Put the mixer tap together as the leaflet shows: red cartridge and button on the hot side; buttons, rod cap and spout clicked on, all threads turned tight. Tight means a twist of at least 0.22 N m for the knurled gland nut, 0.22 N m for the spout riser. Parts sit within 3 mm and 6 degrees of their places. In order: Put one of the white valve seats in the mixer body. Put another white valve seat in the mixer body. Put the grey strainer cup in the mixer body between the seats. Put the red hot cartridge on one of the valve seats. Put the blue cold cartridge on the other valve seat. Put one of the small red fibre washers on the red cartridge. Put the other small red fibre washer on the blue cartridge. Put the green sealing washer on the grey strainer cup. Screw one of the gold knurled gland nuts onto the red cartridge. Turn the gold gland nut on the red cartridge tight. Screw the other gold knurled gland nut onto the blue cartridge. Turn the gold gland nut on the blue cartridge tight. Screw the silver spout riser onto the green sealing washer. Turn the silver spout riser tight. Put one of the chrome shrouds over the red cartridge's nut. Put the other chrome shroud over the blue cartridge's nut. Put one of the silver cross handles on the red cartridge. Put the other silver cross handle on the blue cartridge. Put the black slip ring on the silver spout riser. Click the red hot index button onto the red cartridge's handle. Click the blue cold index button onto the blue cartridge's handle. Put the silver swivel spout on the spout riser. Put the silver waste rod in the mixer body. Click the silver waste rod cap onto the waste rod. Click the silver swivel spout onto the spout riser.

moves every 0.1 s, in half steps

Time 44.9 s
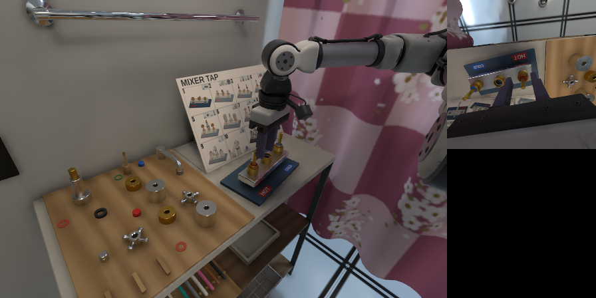C531 R527580371500600500436500423037e617514374

R438514419
R433514421
R433516423e400496536
R431516424500500500500
R428514426
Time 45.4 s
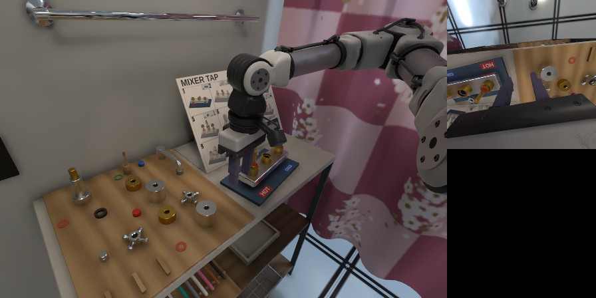C531 R509584350501600500436500423037e592514384

R426514429
R425518431
R425522433e380510502
R424530437e383514495
R429542444e392522488
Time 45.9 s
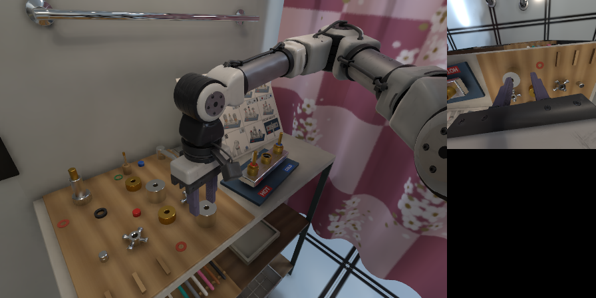C531 R489589332501600500436500423037e560517387

R443556455
R461564470
R479558484
R491544492
R498524500
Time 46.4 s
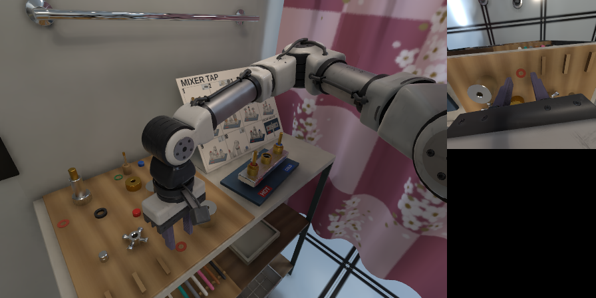C531 R480604325501600499436500423037e545526385

hold
hold
hold
hold
R502512500
R502524500
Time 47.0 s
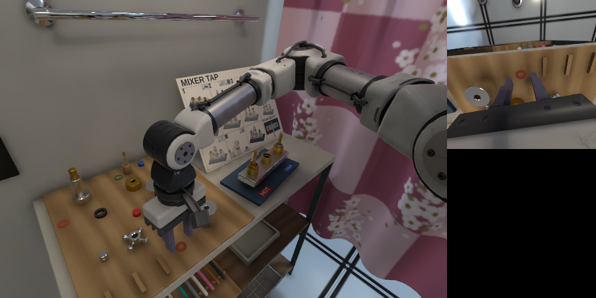C531 R480606325500600499436500423037e545527385

R502528500e496510499
R502522498e494504499
R502514498
hold
hold
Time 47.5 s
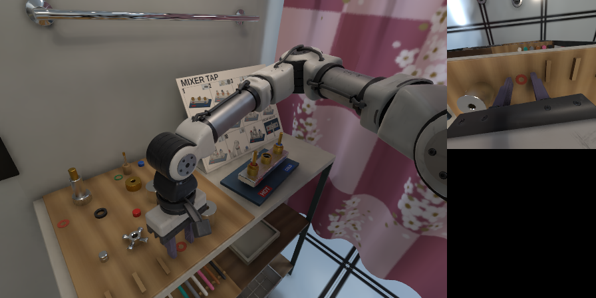C531 R480610325500600499436499423037e545529385

R500502500500500500462
hold
hold
hold
hold
hold
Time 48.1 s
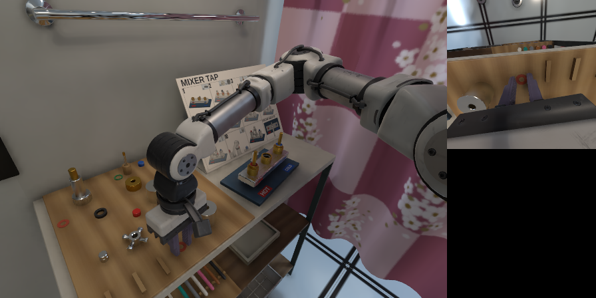C531 R480610325500600499436499423022e545529385

R500492502
R502470502
R506446509
R516428521
R529426540e561454511
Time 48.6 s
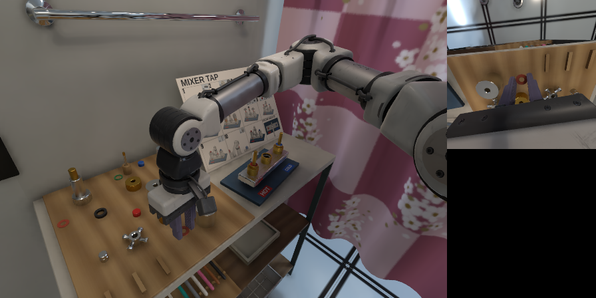C531 R482598328500600499436499423022e549524386

R545434555e583452511
R555444567
R560456574
R561466576
R561472576e603482491
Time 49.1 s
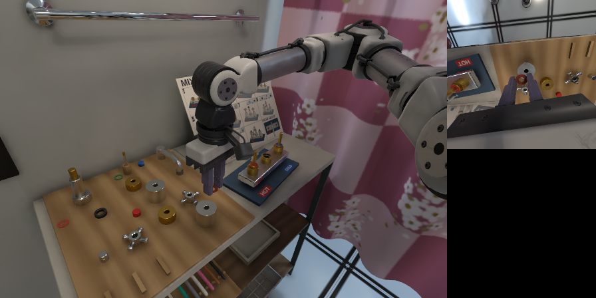C531 R496586344500600499436499423022e576515387

R563474579
R565474579
R565474579
R563474579e587488469
R559476576
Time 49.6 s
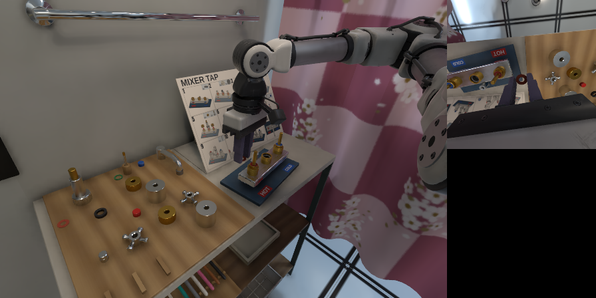C531 R514578368500600500436500423022e602513381

R556482571
R546494557
R532508538
R517512519
R505510507
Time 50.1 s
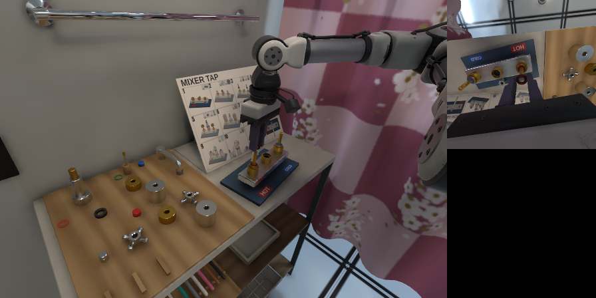C531 R523578379500600500436500423022e614514376

hold
hold
hold
R500508498
R500514498
R500516498
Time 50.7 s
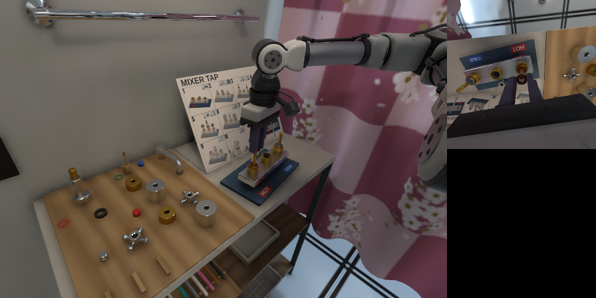C531 R523580378500600500436500423022e614515376

R500516500e502500500
R500522500
R500530500
R500534500
R500536498
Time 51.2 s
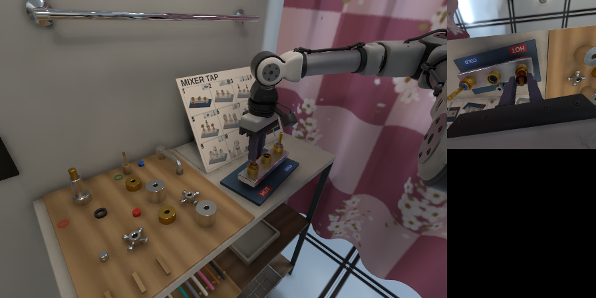C531 R524587378500600500436500423022e614518377

R500532498
R500524500
R500512500
R500504500
hold
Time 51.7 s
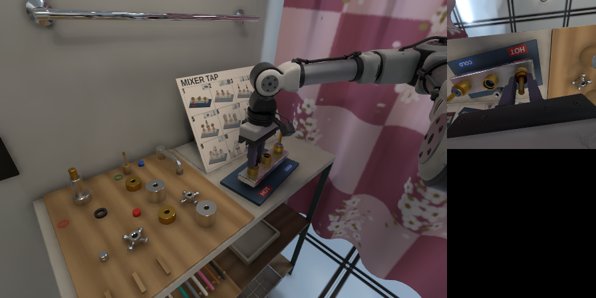C531 R524592378500600500436500423022e614521377

hold
R500502500498500500515
hold
hold
hold
hold
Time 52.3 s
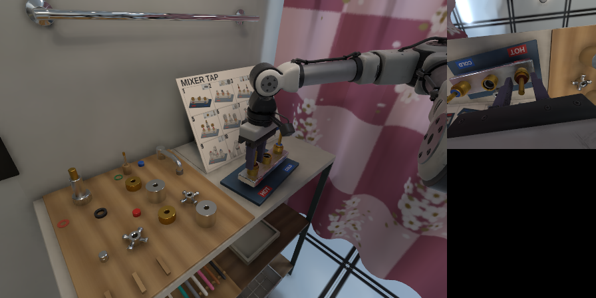C531 R524592378500600499436500423037e613521377

hold
R500488500
R500468500
R496448499e496468497
R490434498e492460499
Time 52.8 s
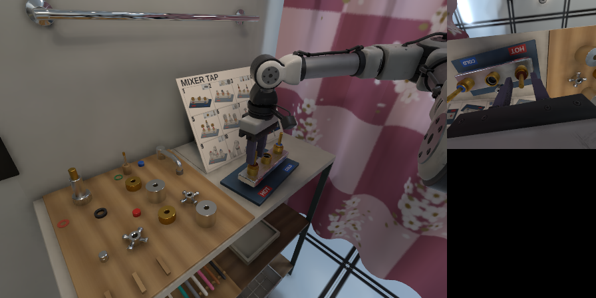C531 R523586378500600499436499423037e614518377

R467444490e470468511
R433472476e432484528
R407498467e403494539
R399510465
R401514465
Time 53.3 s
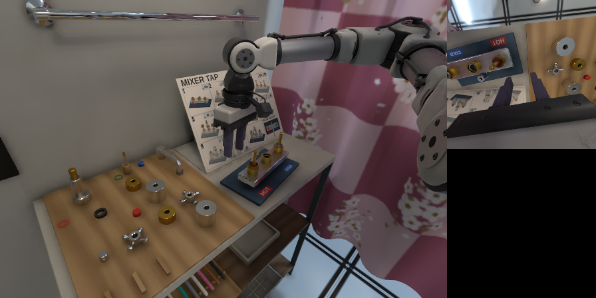C531 R508579373500600499436500423037e595513384

R403514464502500500500
R403514466e392504515
R401514465e389502506
R401514465e392508500
R403514466e395514495
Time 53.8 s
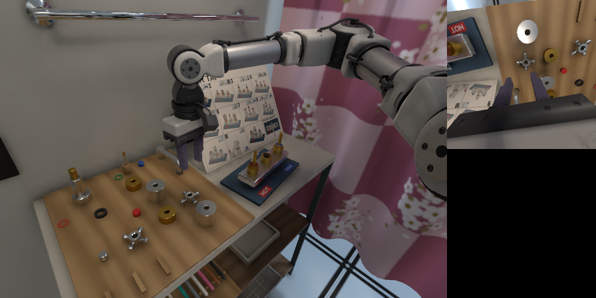C531 R479583362501600500436500423037e565515387

R403514466e398516489
R403516464e398514481
R401516465e401514476
R401514465e404516470
R403514466e401512462
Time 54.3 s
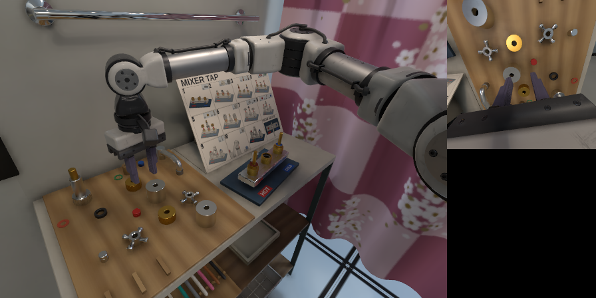C531 R455586354501600499436500423037e538519382

R403514466
R401514465
R401514465
R403518466500500500500e410516435
R404524468e412514427
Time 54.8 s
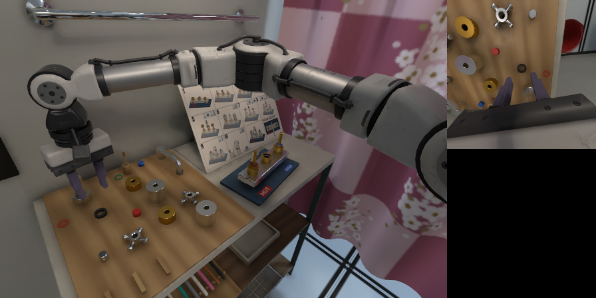C531 R429590344501600499436500423037e513524368

R414536472
R431552477
R454556485
R477550494
R494536499
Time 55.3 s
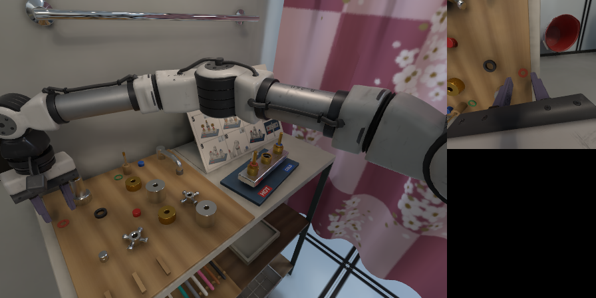C531 R411601338501600499436500423037e499533353

hold
R500504502
hold
hold
R500510498
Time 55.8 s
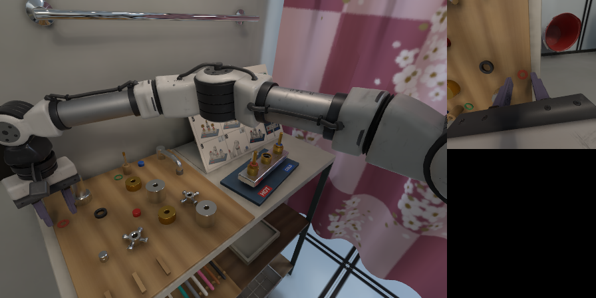C531 R410605338500600499436500423037e499534353

R499522496
R499526496
R498522498
R500512500
hold
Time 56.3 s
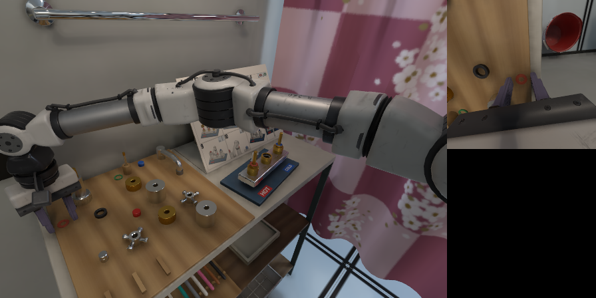C531 R410609337500600499436500423037e498537352

hold
R500504500500500500462
hold
hold
hold
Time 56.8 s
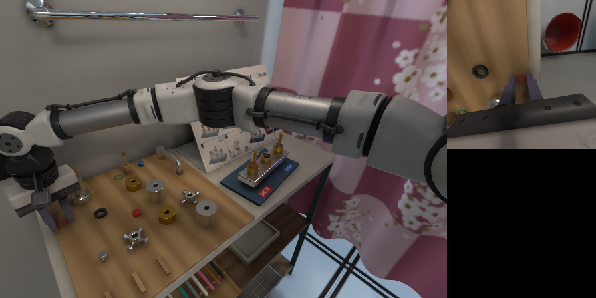C531 R410609337500600499436499423023e498537352

hold
hold
R502502502
R503482505e501482504
R507458505
R520434512
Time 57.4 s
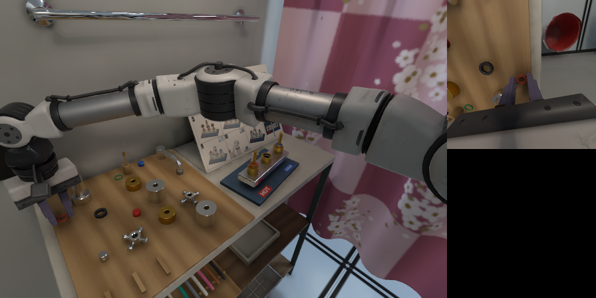C531 R411604338500600499436499423022e499534353

R537426519
R559432533e556458561
R578446539e569458568
R589464545e581468570
R595478548e586478565
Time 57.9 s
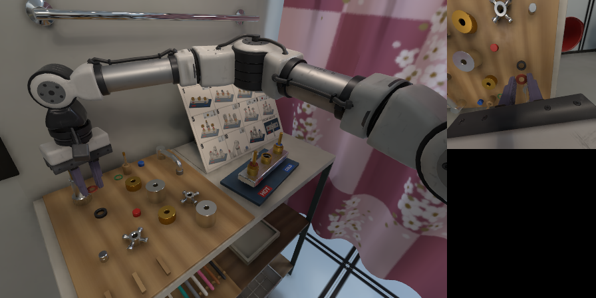C531 R427590346500600500436500423022e515524369

R595482550
R597488548
R597488548e593484546
R597488548e596486540
R597488548e596484532
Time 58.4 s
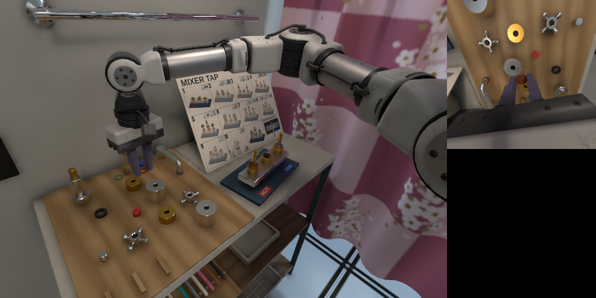C531 R453586359500600500436500423022e540519383

R595490550e599488526
R595488550e602488521
R595486548e603490515
R597488548e602492509
R597488548e601492502
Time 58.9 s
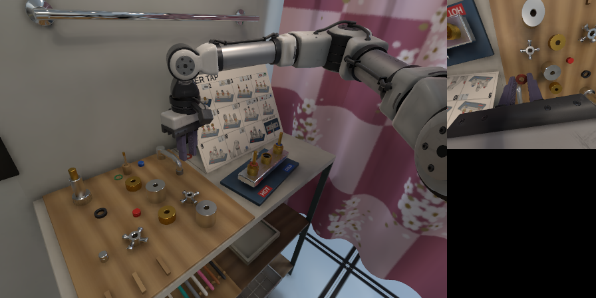C531 R478583372500600500436500423022e568517388

R595488548e605488495
R595488548e598492489
R595488548e599494484
R595488548500500500500e600494478
R595490548e595496473
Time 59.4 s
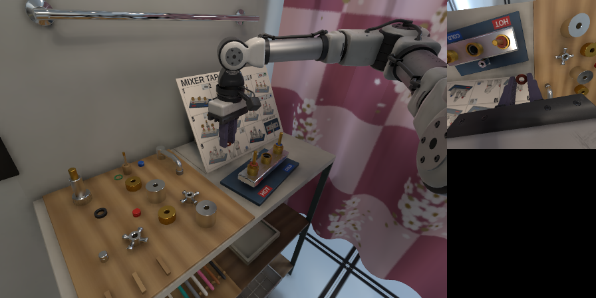C531 R504580385500600500436500423022e595515384

R595488548e587498469
R595488548e584496465
R595488548498500500500e578496462
R595488548e575498459
R593490548e566500459
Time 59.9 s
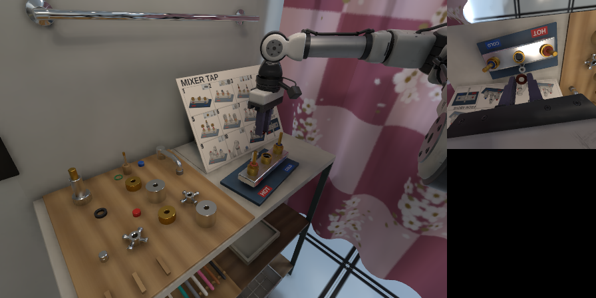C531 R532576399500600499436499423022e617514374

R587494545e558502462
R580500541e547502466
R558510529
R534516516
R515514509
